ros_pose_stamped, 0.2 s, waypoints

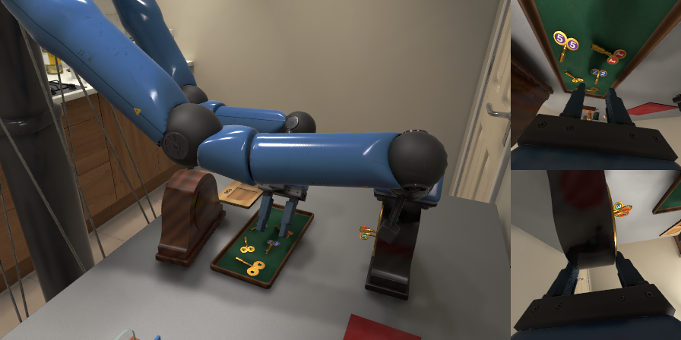R 712 -217 154, 27 72 -64, -94 34 0, 67. L 474 -180 48, -23 -57 -79, 93 -37 0, 39. Base. Camera 471 -820 493, -5 90 -44, 100 5 0
right_pose: {position: {x: 0.7119, y: -0.2172, z: 0.1542}, orientation: {x: -0.521, y: 0.741, z: 0.241, w: 0.348}}
right_gripper: {position: 0.0673}
left_pose: {position: {x: 0.4744, y: -0.1804, z: 0.0478}, orientation: {x: 0.783, y: 0.530, z: -0.271, w: 0.184}}
left_gripper: {position: 0.0392}
base: {forward: 0.0000, left: 0.0000, turn_left: 0.000}

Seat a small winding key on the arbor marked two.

right_pose: {position: {x: 0.7108, y: -0.2175, z: 0.1520}, orientation: {x: -0.520, y: 0.743, z: 0.245, w: 0.344}}
right_gripper: {position: 0.0574}
left_pose: {position: {x: 0.4774, y: -0.1759, z: 0.0448}, orientation: {x: 0.752, y: 0.509, z: -0.347, w: 0.234}}
base: {forward: 0.0000, left: -0.0001, turn_left: 0.000}
